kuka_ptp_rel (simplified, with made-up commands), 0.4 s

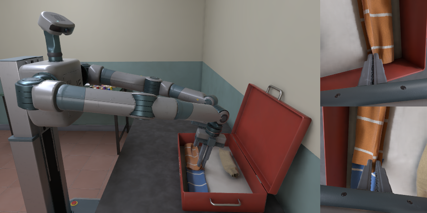R joints 85 3 -110 30 -68 88 -65, 750 -116 39, -24 1 -97, 97 1 -24, 10. L joints 80 2 -90 28 -87 93 -63, 748 94 31, -24 -2 -97, -97 -1 24, 3. Torso joints 678. Base. Camera 615 -1025 625, -6 95 -31, 100 6 -1

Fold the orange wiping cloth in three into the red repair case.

R: PTP_REL {A1 0.26, A2 0.70, A3 -0.01, A4 1.76, A5 -0.03, A6 -0.36, A7 0.95}
R: GRIP(5.8)
L: PTP_REL {A1 0.00, A2 0.94, A3 0.04, A4 2.20, A5 0.04, A6 -0.05, A7 1.26}
L: GRIP(0.0)
